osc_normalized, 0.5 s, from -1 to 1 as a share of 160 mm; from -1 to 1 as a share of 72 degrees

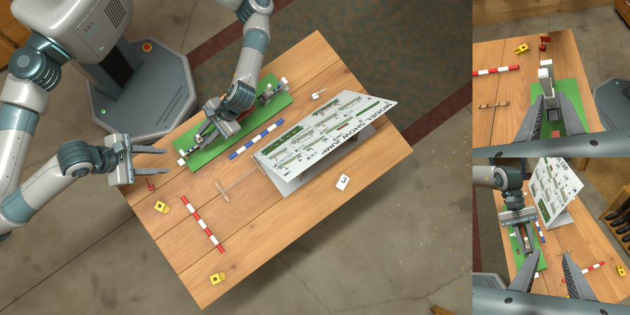R 508 -277 1155, 50 41 -76, 64 -77 1, 44. L 530 -145 927, -24 -59 -77, -93 37 0, 29. Base. Camera 760 -302 2292, -7 12 -99, 85 53 1

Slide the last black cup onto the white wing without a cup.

[0.000, 0.000, 0.000, -0.003, 0.005, 0.000, 0.50, -0.002, 0.001, -0.003, 0.000, 0.000, 0.000, 0.37, 0.000, 0.000, 0.000]
